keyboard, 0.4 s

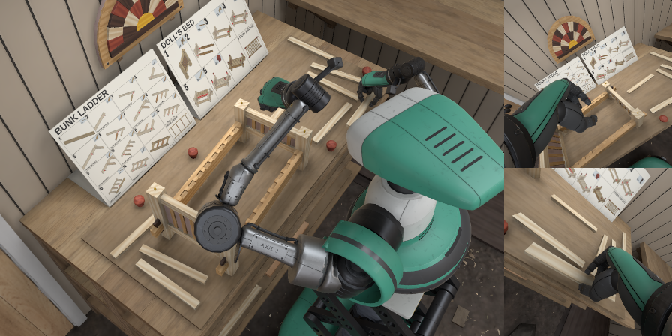R 386 1250 1161, -3 100 -2, -83 -2 56, 11, tips 15 26 124, 16 60 125, 6 44 69, -10 40 61, -21 40 54. L 72 906 824, 10 97 22, 72 8 -69, 13, tips 15 -27 125, 15 -67 125, 7 -44 74, -10 -40 66, -21 -39 60. Base. Camera 1320, 0 82 58, 100 0 0

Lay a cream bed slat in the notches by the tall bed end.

R> a41 r77 s35 k5 q7 j10 x11 middle 0 0 -3 ring 0 1 -2 little 0 1 -2
